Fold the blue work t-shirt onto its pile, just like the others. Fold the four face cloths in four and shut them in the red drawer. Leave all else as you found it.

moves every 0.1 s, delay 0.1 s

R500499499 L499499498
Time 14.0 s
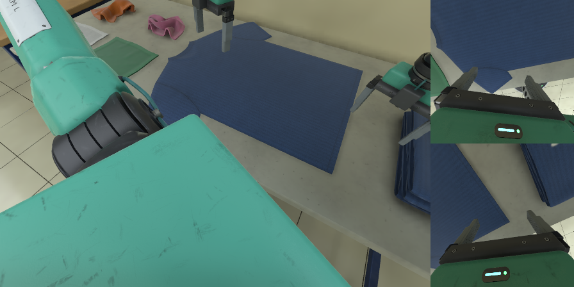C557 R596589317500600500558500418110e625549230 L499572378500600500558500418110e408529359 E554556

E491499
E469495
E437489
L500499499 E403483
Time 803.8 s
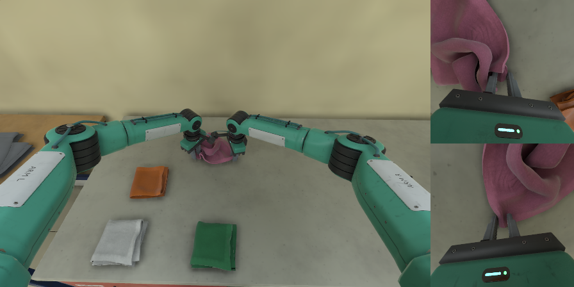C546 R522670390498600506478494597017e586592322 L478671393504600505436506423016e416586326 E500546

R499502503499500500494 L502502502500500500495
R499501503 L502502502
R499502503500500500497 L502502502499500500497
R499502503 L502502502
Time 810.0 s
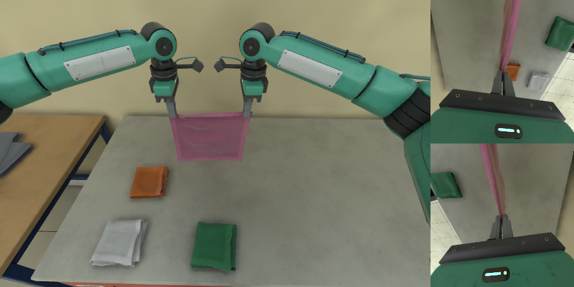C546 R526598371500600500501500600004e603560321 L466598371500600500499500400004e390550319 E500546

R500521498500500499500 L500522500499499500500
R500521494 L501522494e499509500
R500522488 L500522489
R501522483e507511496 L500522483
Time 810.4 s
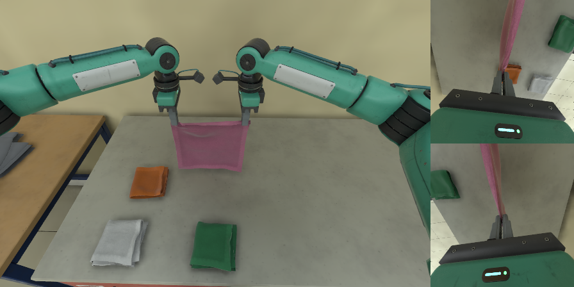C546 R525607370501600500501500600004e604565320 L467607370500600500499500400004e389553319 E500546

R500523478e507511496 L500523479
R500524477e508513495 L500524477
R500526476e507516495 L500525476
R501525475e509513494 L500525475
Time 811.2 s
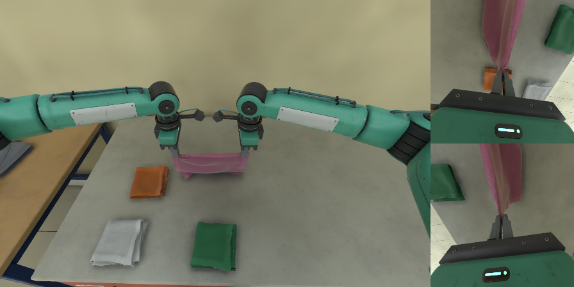C546 R525628351501600500501500600004e611575316 L466628352500600500499500400004e382564315 E500546

R500520477 L500521477
R501520477 L500520478
R501519478 L500519478
R500519479 L500519478
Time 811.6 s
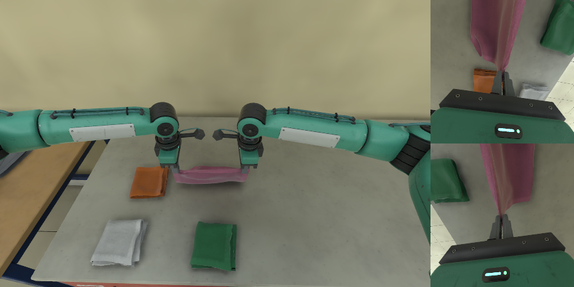C546 R525637342501600500501500600004e613580313 L466637343500600500499500400004e380569313 E500546

R500518479 L500518479e498506498
R500517479 L500517480e498506498
R501514481 L500515482
R501509488 L500509488
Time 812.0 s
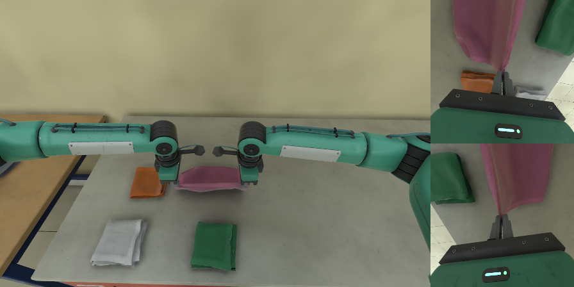C546 R525645334501600500501500600004e615585311 L466645335500600500499500400004e379572312 E500546

L499503495
R500500499
hold
R500499499
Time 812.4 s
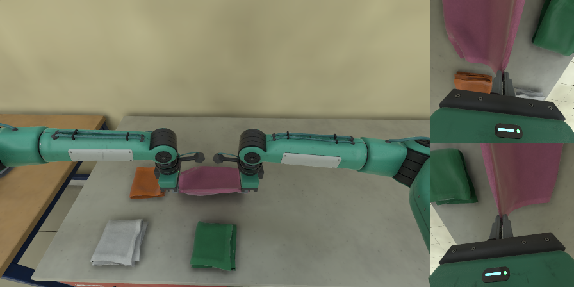C546 R525647332501600500501500600004e615586311 L466647333500600500499500400004e379572312 E500546

R500497501 L500496501
R500486511 L500486511
R500474523 L500474522
R500468529500500501500 L500468528
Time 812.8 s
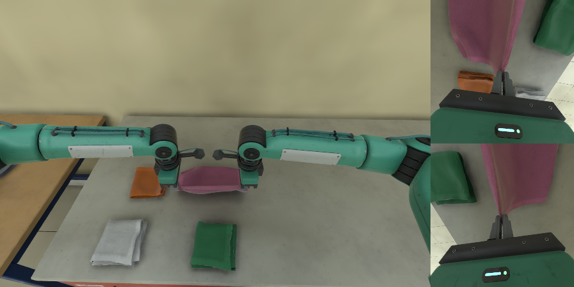C546 R525642337501600500501500600004e614583313 L466642338500600500499500400004e379570313 E500546

R499469530e495481508 L500468529
R500470529 L501469528501500500500
R500471527 L501471526
R500472526 L500472526
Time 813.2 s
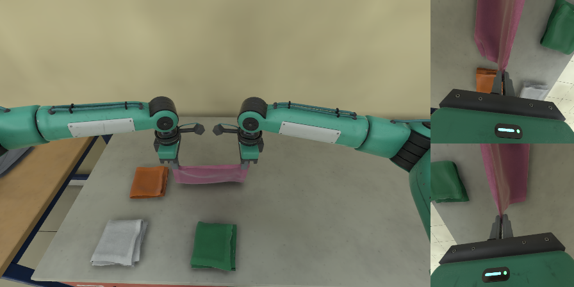C546 R525629349500600499501501600004e612575315 L467629350500600500499500400004e381564315 E500546

R500473526 L500473526
R500473527 L500473526e510486508
R500474526 L500473526e512485507
R500473527 L500473527
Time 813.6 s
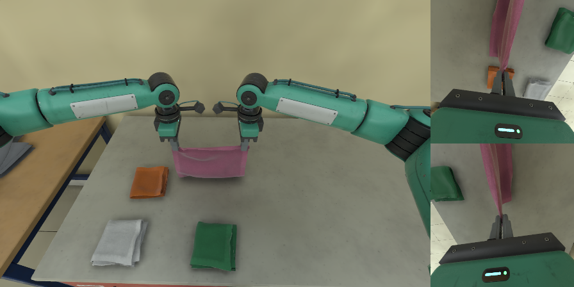C546 R525620359500600499501501600004e609572317 L466620360500600500499500400004e384560316 E500546

R501475526 L501474526
R501475525 L500475525
R501477523 L500477523
R500481520 L500481519
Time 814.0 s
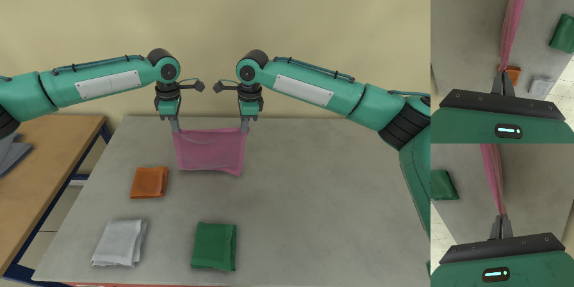C546 R525609371500600499501501600004e603565321 L467608372500600500499500400004e390554319 E500546

R500485517 L500485516
R500490513 L500490513
R500492511 L500492511
R501493509 L500493509
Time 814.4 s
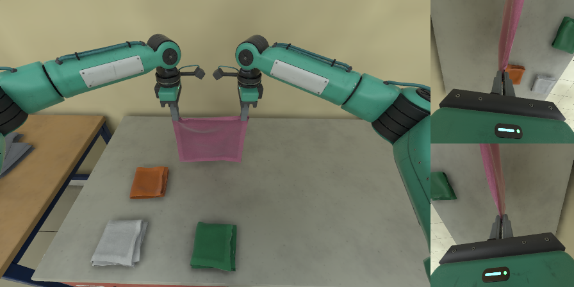C546 R525604378500600499500501600004e599562323 L467604378500600500499500400004e393553321 E500546

R501494508 L500494508
R501495507500501500500 L500495507
R500496506 L500496506
R500497504 L500496504
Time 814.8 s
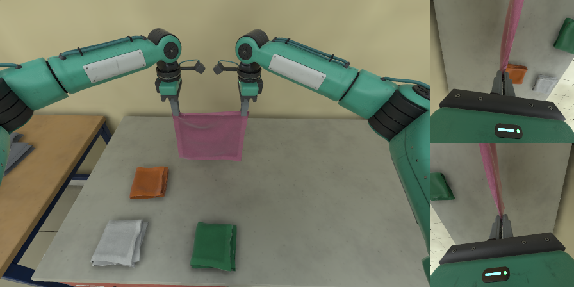C546 R525602381499600499501501600004e598561323 L467602382500600500499500400004e395552322 E500546

R500498502 L500497502
hold
R500498499
hold
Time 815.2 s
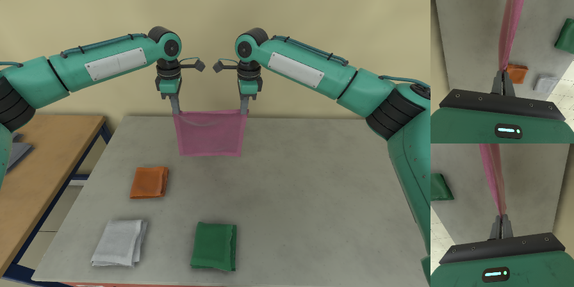C546 R525602382500600499501501600004e597561324 L467601383500600500499500400004e396552322 E500546

hold
hold
hold
hold
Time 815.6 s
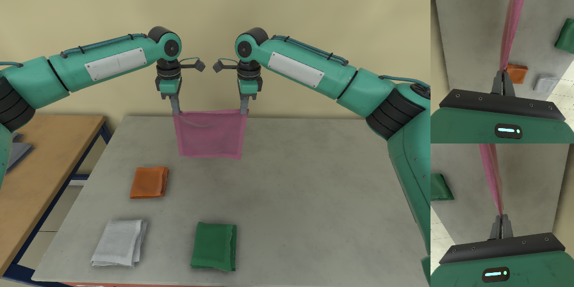C546 R525602382500600499501501600004e597561324 L467601383500600500499500400004e396552322 E500546

hold
hold
hold
hold
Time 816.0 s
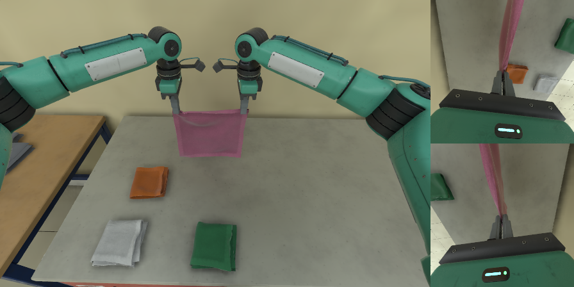C546 R525602382500600499501501600004e597561324 L467601383500600500499500400004e396552322 E500546

hold
hold
hold
hold
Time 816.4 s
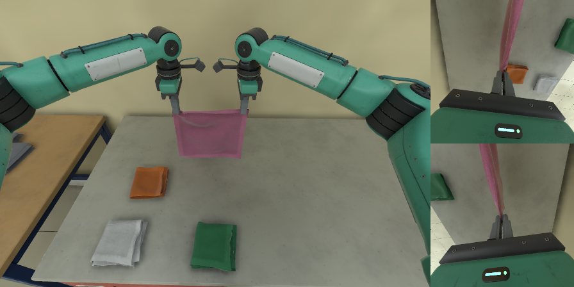C546 R525602382500600499501501600004e597561324 L467601383500600500499500400004e396552322 E500546

hold
hold
hold
R501500499 L500500499
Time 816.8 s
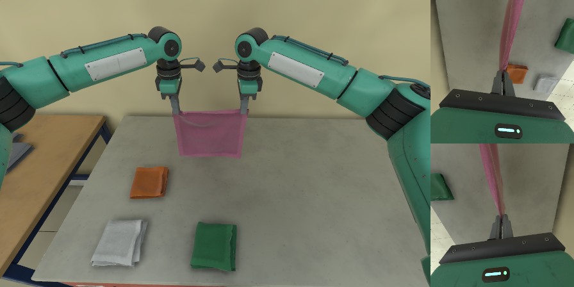C546 R525602382500600499501501600004e597561324 L467601383500600500499500400004e396552322 E500546

R501505498 L500505499e504500502
R501511498e500502500 L500511499
R500514498501500499500e499504500 L500515499
R500514497 L500516497
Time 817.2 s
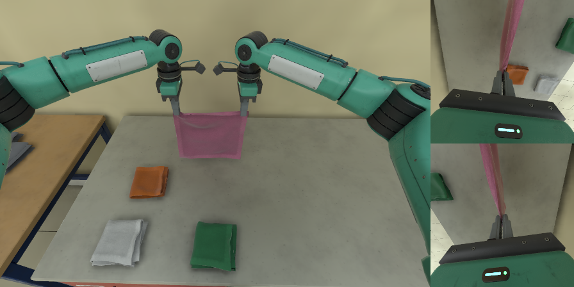C546 R525605382500600500501500600004e597561323 L467605383500600500499500400004e396552322 E500546

R500515489 L499515490
R501515480 L500515480
R500515470 L500516470
R500516464 L500517464
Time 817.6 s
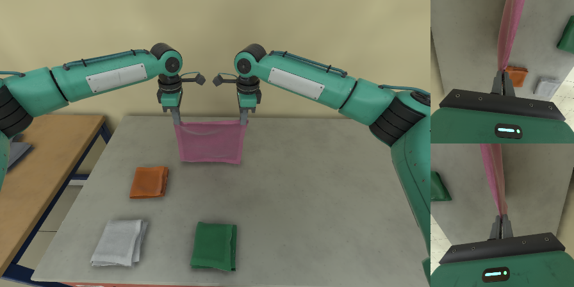C546 R525612375501600501501499600004e601566321 L467612376500600500499500400004e392556320 E500546

R500519463 L499518463
R500520465e513511493 L500520465e488508494
R500522466e512511493 L500522467
R500522466e511512493 L500523466
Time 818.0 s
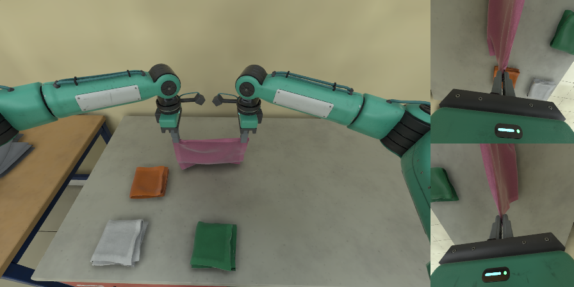C546 R525619363501600501501499600004e606569319 L467620364500600501499501400004e387559318 E500546

R501523467 L500523467
R500522469 L500522469
R500522472 L499521471
R500521474 L499521473
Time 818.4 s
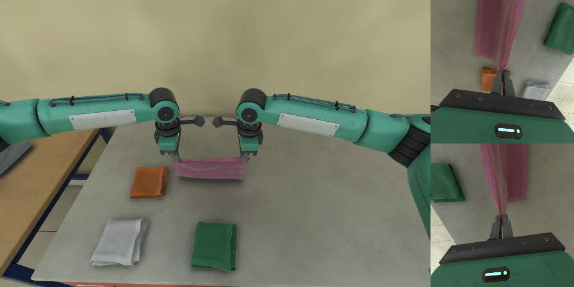C546 R525629350501600501501499600004e611575316 L466629351500600500499500400004e382563315 E500546

R501521475 L500520476
R500520476 L500520476
R500519477 L500519477
R500519479 L500519478e499508498
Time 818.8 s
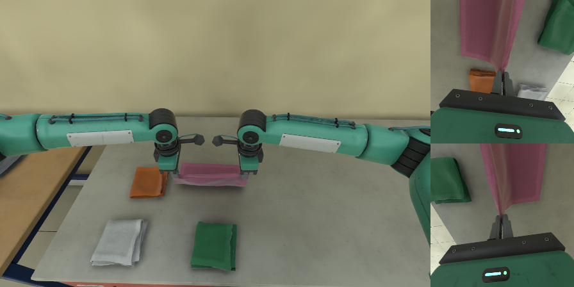C546 R525639339501600501501499600004e613581313 L466639340500600500499500400004e379569313 E500546

R501519480 L500519481
R501517483 L500518483
R500511489 L500511489
hold
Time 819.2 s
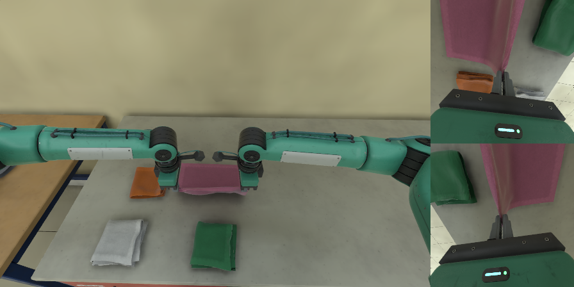C546 R525647333501600501501499600004e615585311 L466647333500600500499500400004e378572312 E500546

hold
hold
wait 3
R501497505498501501500 L500498506498500501500
R501495511496501501500 L500496513497500501500
